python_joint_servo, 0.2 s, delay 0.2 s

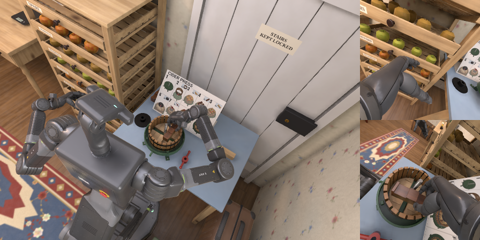R joints 64 42 -60 102 97 -78 -30, 407 -106 171, -17 -2 -98, 8 100 -4, 16, tips 15 26 124, 15 69 125, 6 45 63, -10 43 55, -22 42 51. L joints -33 24 55 118 91 -63 15, 281 436 145, 41 -71 -57, -86 -50 0, 96, tips 15 12 123, 21 -106 124, 4 -106 125, -13 -107 122, -28 -104 102. Torso joints 297. Base. Camera -195 -322 1225, 53 17 -83, 47 -87 13
right.servo_j([1.110, 0.732, -1.053, 1.773, 1.695, -1.361, -0.524])
right.gripper.move(0.016)
right.move_thumb(0.015, 0.026, 0.124)
right.move_index(0.015, 0.069, 0.125)
right.move_middle(0.006, 0.045, 0.063)
right.move_ring(-0.010, 0.043, 0.055)
right.move_little(-0.022, 0.042, 0.051)
left.servo_j([-0.584, 0.414, 0.963, 2.055, 1.584, -1.107, 0.269])
left.gripper.move(0.096)
left.move_thumb(0.015, 0.012, 0.123)
left.move_index(0.021, -0.106, 0.124)
left.move_middle(0.004, -0.106, 0.125)
left.move_ring(-0.013, -0.107, 0.122)
left.move_little(-0.028, -0.104, 0.102)
torso.move(0.297)
base.move(0.000, 0.000, 0.000)

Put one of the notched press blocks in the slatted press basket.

right.servo_j([1.064, 0.729, -1.069, 1.760, 1.657, -1.323, -0.555])
right.gripper.move(0.001)
right.move_thumb(0.017, 0.046, 0.118)
right.move_index(0.018, 0.049, 0.119)
right.move_ring(-0.010, 0.043, 0.056)
right.move_little(-0.021, 0.041, 0.051)
